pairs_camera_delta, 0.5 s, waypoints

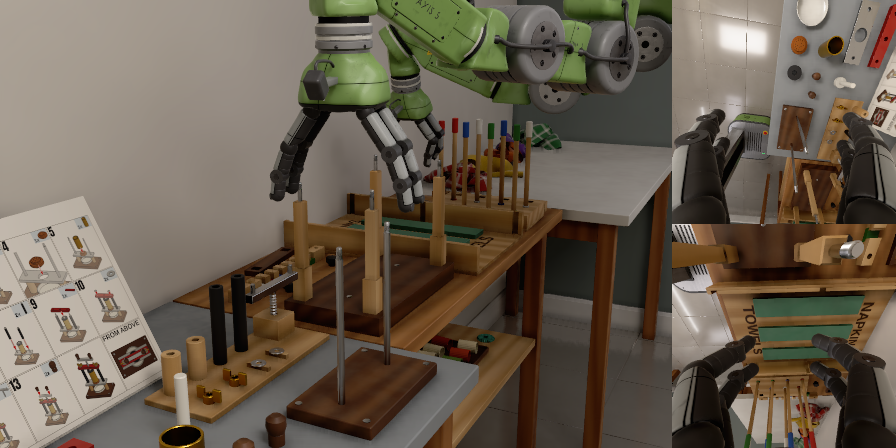R 162 -145 1694, 13 86 49, -87 -13 47, 63, tips 18 -39 147, 18 39 147, -18 40 147, -18 -39 147. L 11 -36 876, 2 96 27, -92 -9 37, 126, tips 18 74 147, 18 -74 147, -18 -74 147, -18 74 147. Base. Camera 1301, -2 -96 -26

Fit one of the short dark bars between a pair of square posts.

R: position x=+0 y=+1 z=+7 rotation rx=-0.4 ry=+0.0 rz=+0.0 grip=+1 thumb thumb_x=+0 thumb_y=+0 thumb_z=+0 index index_x=+0 index_y=+1 index_z=+0 middle middle_x=+0 middle_y=+0 middle_z=+0 ring ring_x=+0 ring_y=+0 ring_z=+0 | L: position x=+0 y=-5 z=+6 rotation rx=-0.4 ry=+0.0 rz=+0.0 | base forward=+62 left=-98 turn_left=-0.1
